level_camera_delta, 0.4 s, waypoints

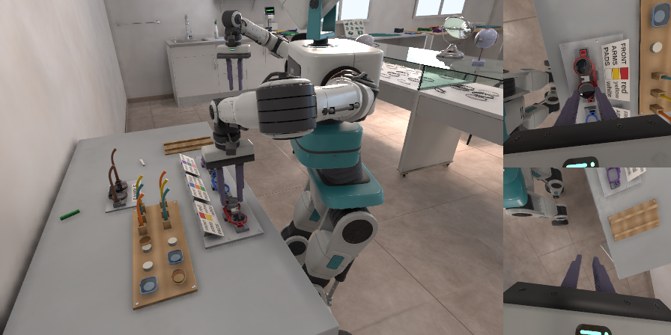R -76 314 1282, 0 100 0, -99 0 17, 28. L -72 486 705, 0 100 0, -95 0 -33, 38. Base. Camera 534, -2 48 88, 100 3 0

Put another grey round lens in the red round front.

R500500500500500500500 L501511497500500500499 B500500500
